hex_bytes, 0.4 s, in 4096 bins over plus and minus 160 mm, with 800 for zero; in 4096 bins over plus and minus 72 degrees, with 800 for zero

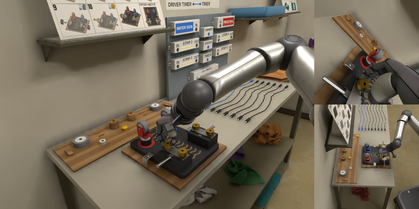R 12 351 509, 0 100 0, -60 -1 80, 13, tips 4 26 103, 22 49 104, 3 55 105, -8 35 48. Base. Camera 426, -2 40 92, 100 5 0

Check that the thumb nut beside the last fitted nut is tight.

7FF8087FE8028049AFFF58258037EF8008008007F87F27F4800800800800800800
